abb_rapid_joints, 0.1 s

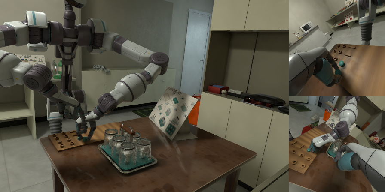R joints 84 55 -88 110 100 -52 -46, 567 -132 194, 0 -1 -100, -1 100 -1, 0, tips 44 96 117, 40 136 150, 7 50 80. L joints 85 37 -111 109 101 -39 -63, 420 -12 40, -2 -4 -100, 48 88 -5, 8, tips 21 -37 153, 24 -78 155, 9 -54 83. Torso joints 537. Base. Camera 1494 -330 572, -81 53 -24, 53 85 7
T_ROB_R: MoveAbsJ [84.2,55.2,-87.8,109.8,100.1,-52.3,-46.0], vmax, fine, tool0;
T_ROB_R: g_MoveTo 0.0;
T_ROB_R: Set_thumb [43.8,95.8,117.0];
T_ROB_R: Set_index [40.3,135.7,149.9];
T_ROB_R: Set_middle [7.2,49.9,79.7];
T_ROB_L: MoveAbsJ [84.8,37.2,-111.4,109.0,101.2,-38.7,-62.7], vmax, fine, tool0;
T_ROB_L: g_MoveTo 8.4;
T_ROB_L: Set_thumb [20.8,-37.4,153.0];
T_ROB_L: Set_index [23.8,-78.4,154.7];
T_ROB_L: Set_middle [8.8,-54.1,83.4];
Set_torso [536.5];
Set_base [0.0,0.0,0.0];

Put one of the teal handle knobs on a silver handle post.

T_ROB_R: MoveAbsJ [84.3,55.2,-87.8,109.8,100.0,-52.3,-46.0], vmax, fine, tool0;
T_ROB_R: Set_thumb [43.9,95.4,117.3];
T_ROB_R: Set_index [40.2,135.7,149.9];
T_ROB_R: Set_middle [7.2,49.9,79.6];
T_ROB_L: MoveAbsJ [87.9,38.9,-110.6,111.8,102.1,-39.8,-59.8], vmax, fine, tool0;
T_ROB_L: g_MoveTo 0.0;
T_ROB_L: Set_thumb [22.2,-48.3,150.4];
T_ROB_L: Set_index [25.2,-68.3,152.0];
T_ROB_L: Set_middle [8.8,-54.1,79.4];
Set_base [-0.1,0.0,0.0];
